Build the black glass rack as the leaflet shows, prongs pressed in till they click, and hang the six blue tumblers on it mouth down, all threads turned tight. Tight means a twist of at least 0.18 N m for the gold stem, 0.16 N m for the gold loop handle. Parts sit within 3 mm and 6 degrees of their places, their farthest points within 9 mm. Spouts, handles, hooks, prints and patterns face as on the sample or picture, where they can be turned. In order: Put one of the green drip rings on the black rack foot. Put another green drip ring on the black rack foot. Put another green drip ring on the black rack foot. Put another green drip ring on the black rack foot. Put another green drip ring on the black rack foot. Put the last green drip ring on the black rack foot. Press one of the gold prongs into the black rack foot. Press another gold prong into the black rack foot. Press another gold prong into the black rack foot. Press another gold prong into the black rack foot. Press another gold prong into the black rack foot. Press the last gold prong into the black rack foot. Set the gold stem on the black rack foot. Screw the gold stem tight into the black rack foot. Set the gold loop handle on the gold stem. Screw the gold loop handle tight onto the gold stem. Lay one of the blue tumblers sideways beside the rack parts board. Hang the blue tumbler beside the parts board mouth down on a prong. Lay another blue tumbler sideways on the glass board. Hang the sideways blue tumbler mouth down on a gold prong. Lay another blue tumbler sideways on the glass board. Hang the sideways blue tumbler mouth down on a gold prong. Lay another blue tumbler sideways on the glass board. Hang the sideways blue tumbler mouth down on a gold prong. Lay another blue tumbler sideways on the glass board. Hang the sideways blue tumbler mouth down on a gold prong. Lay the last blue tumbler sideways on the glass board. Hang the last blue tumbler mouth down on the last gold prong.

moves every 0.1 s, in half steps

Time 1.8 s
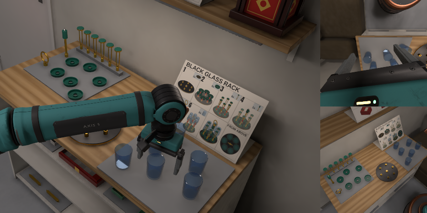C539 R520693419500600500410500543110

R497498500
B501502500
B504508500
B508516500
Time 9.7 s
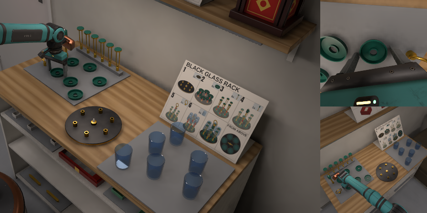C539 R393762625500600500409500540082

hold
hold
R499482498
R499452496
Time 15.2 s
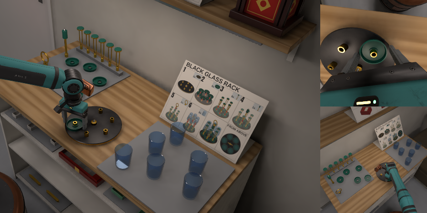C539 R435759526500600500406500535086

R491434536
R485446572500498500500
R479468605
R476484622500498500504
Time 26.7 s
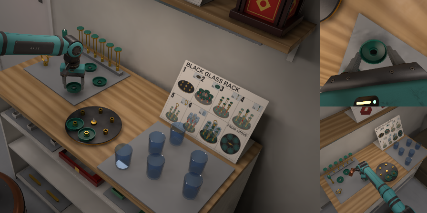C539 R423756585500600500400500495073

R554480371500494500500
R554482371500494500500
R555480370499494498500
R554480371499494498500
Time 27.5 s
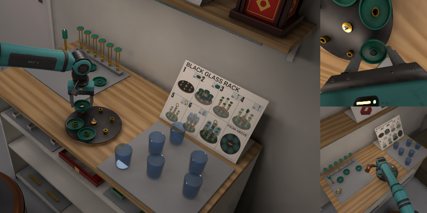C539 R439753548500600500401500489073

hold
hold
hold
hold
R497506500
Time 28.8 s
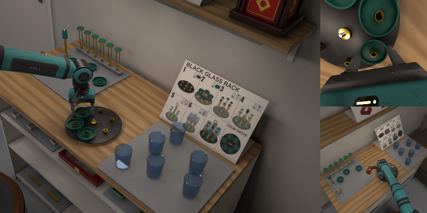C539 R440761546500600500401500488073

hold
hold
R497498500500500500513
hold
hold
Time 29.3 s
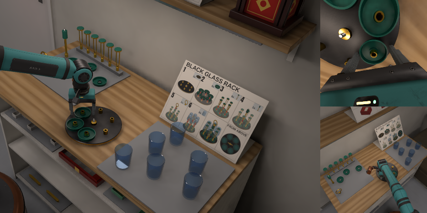C539 R440761546500600500401500489086

hold
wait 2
R498464501500496500500
R494436509500490500500
R485430545500478500500
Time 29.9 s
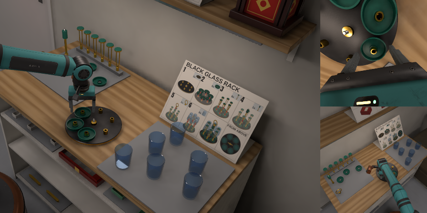C539 R440756547500600500401500486086

R471448584500468500500
R462474620500460500500
R455490634500458500500
R454494640500458500500
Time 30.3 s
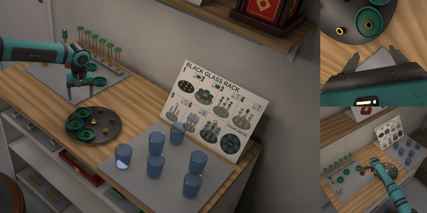C539 R434751565500600500406500465086

R453498641500458500500
R454498643502458499500
R454498643503458500504
R454498643503458500500
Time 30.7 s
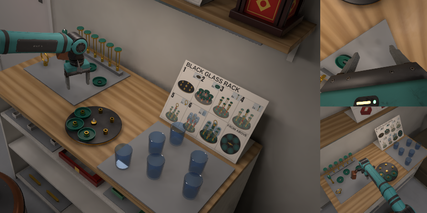C539 R427751588501600500417500444090

R454498643501458502500
R454498643500458500500
R453498641500458500500
R453498641501458502500
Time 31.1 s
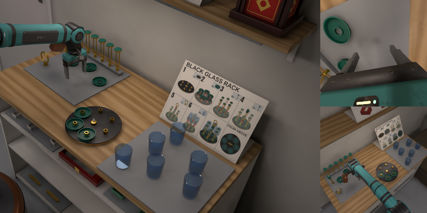C539 R420751611501600499433500426090

R453498641503458500500
R454498643503458500500
R454498643502458499500
R454498643500456500500
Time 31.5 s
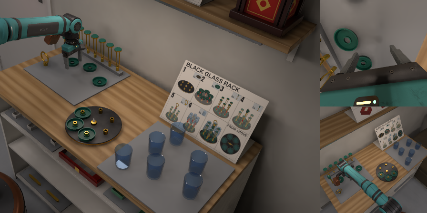C539 R412751634501600500452500412090

R457500636500458500500
R464512611501466502500
R473522580501476502500
R484522543
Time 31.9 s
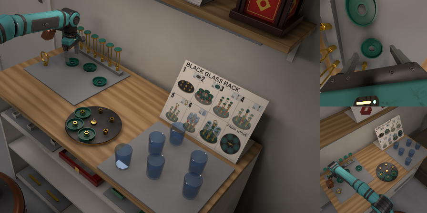C539 R407753652500600499469499405090

hold
hold
hold
hold
R499514498
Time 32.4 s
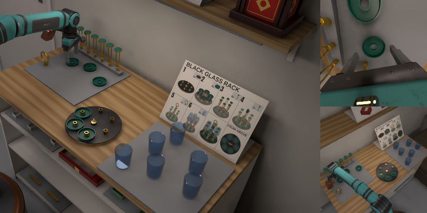C539 R406755654500600500471500404090

R499530498
R499542498
R499542498
R498528497
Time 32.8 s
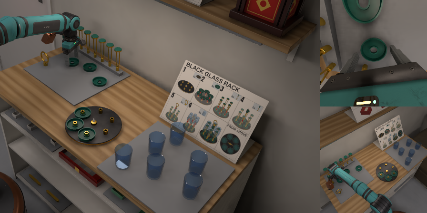C539 R406760654500600500471500404090

R499514498
hold
hold
hold
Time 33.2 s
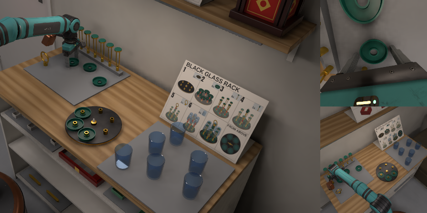C539 R406763654500600500471500404090

hold
R499496498502500499482
hold
hold
hold
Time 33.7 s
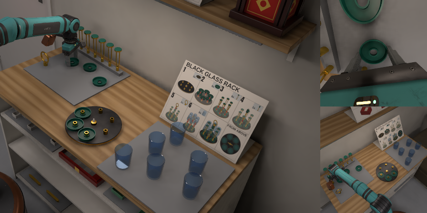C539 R406762654500600500471500404073

R503488490
R512468472
R527454444500498500500
R544450413
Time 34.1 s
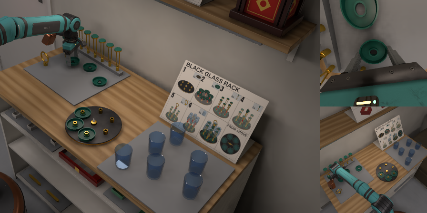C539 R409758649500600500471501404073

R556458389
R563460377
R565464373
R565464373
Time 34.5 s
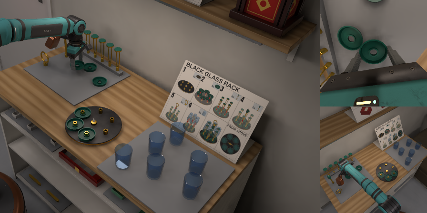C539 R419752629500600501472501404073

R564468372497498500500
R564472372
R565476371
R565482371
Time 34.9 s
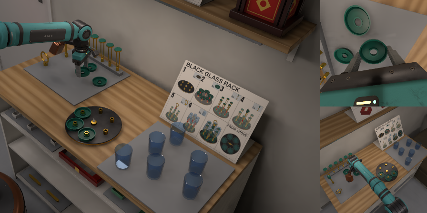C539 R430748609500600500473500404073

R565486371500498500500
R564492369
R565496371
R564500369
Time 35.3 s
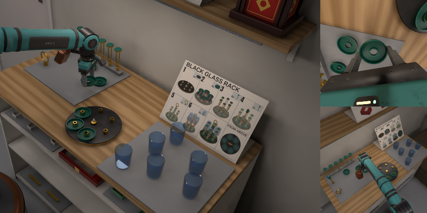C539 R441747588499600501474501404073

R565506371499500498500
R565510371
R565512371499498498500
R565512371
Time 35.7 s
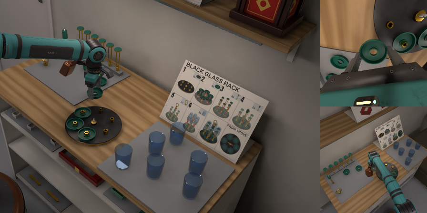C539 R452749567500600501474501403073

R557516384
R545522407
R529524440
R514516468
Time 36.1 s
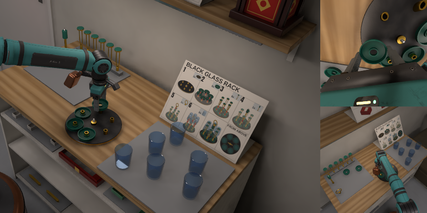C539 R459753553500600501475501403073

hold
hold
R497496500499500498500
hold
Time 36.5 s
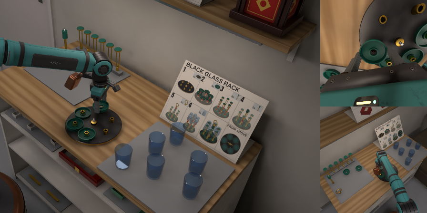C539 R460753552500600500475500403073

hold
R497506500
R497516500
R497526500
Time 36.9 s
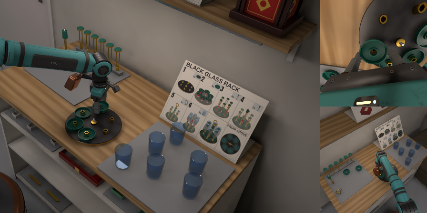C539 R460755552500600500475500403073

R497530500
R497532500
R497530500
R499520498
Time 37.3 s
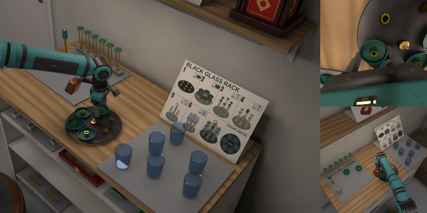C539 R459760552500600500475500403073

hold
hold
R497498500
hold
hold
R497498500500500500513
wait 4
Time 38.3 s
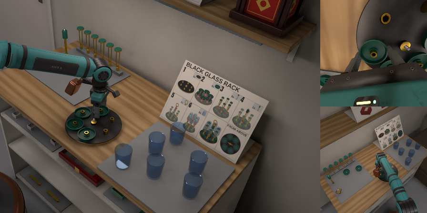C539 R459761552500600500475500403075

hold
hold
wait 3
R498464501
R496436508500500497500
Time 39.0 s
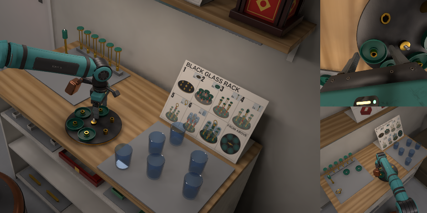C539 R460759552500600500475500403086

R486430542499498496500
R472446581498498494500
R462474615497498492500
R457486633499498491500
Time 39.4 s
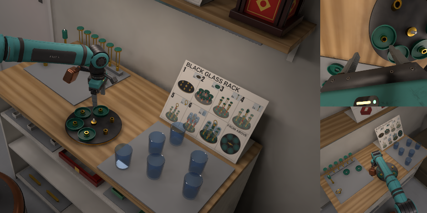C539 R456751565504600499475500403086

R454494636499498491500
R454494636499498491504
R454496636499498491500
R455498637499498491500
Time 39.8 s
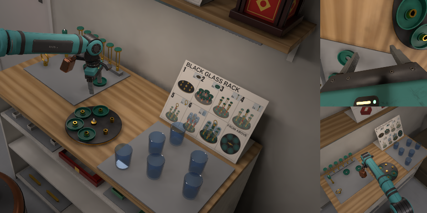C539 R448751587509600497476499403090

R453498638500498493500
R455496637500498493500
R455496637500500493500
R455496637499498491500
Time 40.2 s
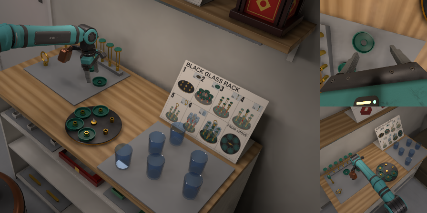C539 R441751609513599496477499403090

R455496637499498491500
R452496637499498491500
R455496637501498492500
R456498632501498492500
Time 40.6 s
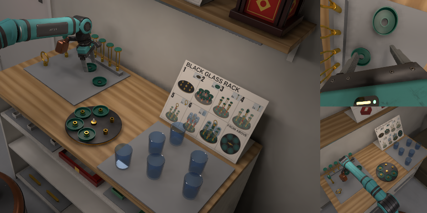C539 R434750632518598495478500403090

R466512607
R478522577499500496500
R490522541
hold
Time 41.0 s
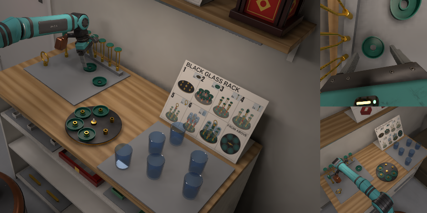C539 R431754644520598495478499403090

hold
hold
R500514497
R505530497
R508542497
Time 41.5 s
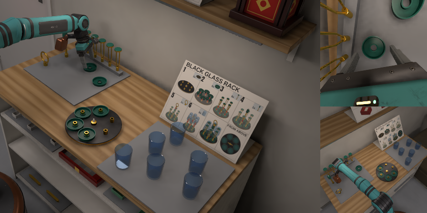C539 R431756645520598495478500403090

R508542497
R505530497
hold
hold
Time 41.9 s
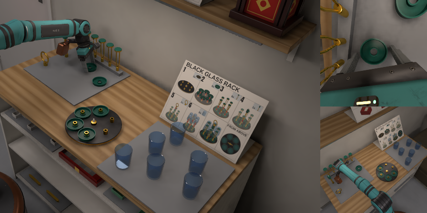C539 R432762644520598495478500403090

hold
hold
R499496498500500500482
hold
hold
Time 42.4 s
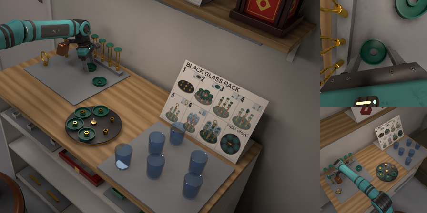C539 R432762644520598495478500403074

hold
R500488490
R505468472502502499500
R516454442502504499500
R530450410502508499500
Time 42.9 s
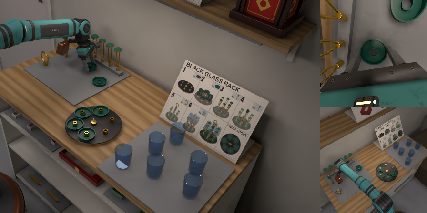C539 R433759641520598495477500403074

R541456385500510500500
R549462372498510501500
R551462368500510500500
R550464367500512500500
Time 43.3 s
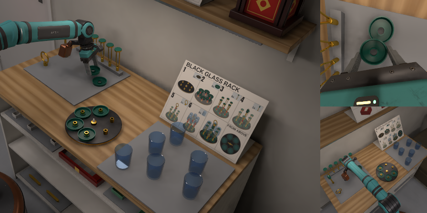C539 R441752622520598495472500404074

R550468367499512498500
R549472365499512498500
R552476365499512498500
R551480364500512500500
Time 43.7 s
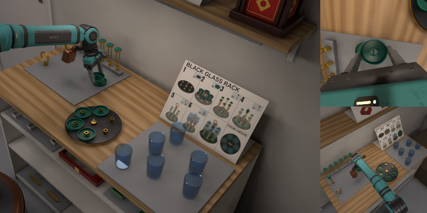C539 R450748600520598494466501406074

R552486365498512501500
R551492364498512501500
R551498364499512498500
R552500363499512498500
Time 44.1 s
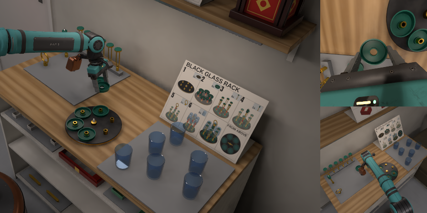C539 R458747578519598492460500409074

R551504364499512498500
R552508365499512498500
R552512365499512498500
R551512364499512498500
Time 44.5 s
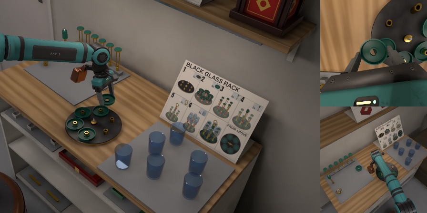C539 R467748556519598491454501411074

R545514377500510500500
R537520403500508500500
R524522437498506501500
R511516468497504500500
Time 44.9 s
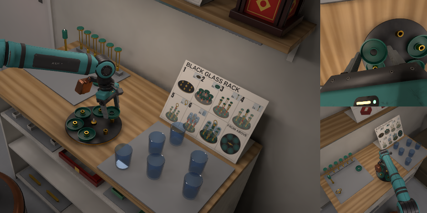C539 R474752539518598490449501414074

hold
hold
hold
hold
R497506500
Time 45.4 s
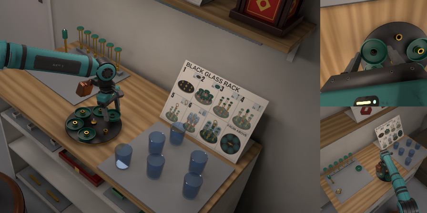C539 R475753538518598489449500414074

R497516500
R497526500
R497530500
R497530500
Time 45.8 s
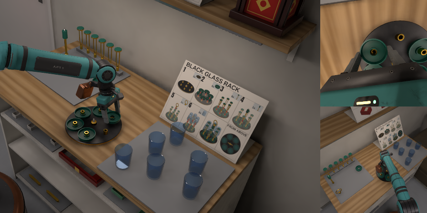C539 R475756538518598489449500414074

R497530500
R497520500
hold
hold
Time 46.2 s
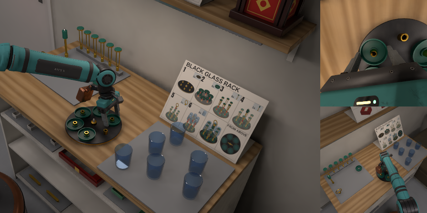C539 R475760538518598489449500414074

hold
R497498500500500500512
hold
hold
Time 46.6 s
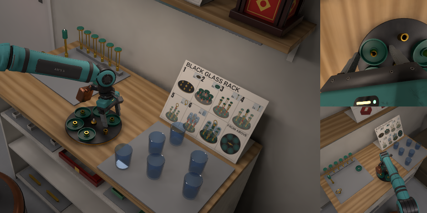C539 R475761538518598489449500414086

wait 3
R494464502503502500500
R488436514503506500500
R476430549503512505500
R464450591505518507500
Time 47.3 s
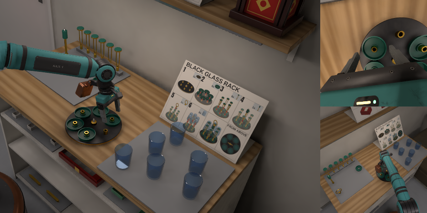C539 R473754540517598490446500416086

R458476625506522508500
R453490638507524510504
R451494642509524509500
R450498643509524509500
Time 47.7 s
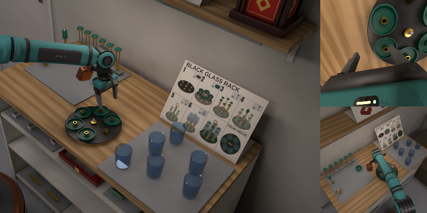C539 R466751561511599491436500423086

R451498645509522509500
R451500645509522509500
R452498647510522507500
R452498647510524507500
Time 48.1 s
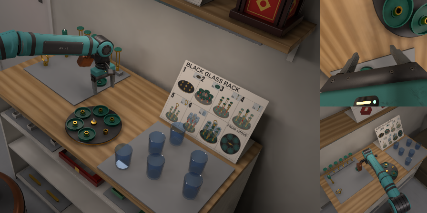C539 R459751584505600494427500432090

R452498647509524506500
R453500641509522506500
R462512615508518504500
R471522584508514504500
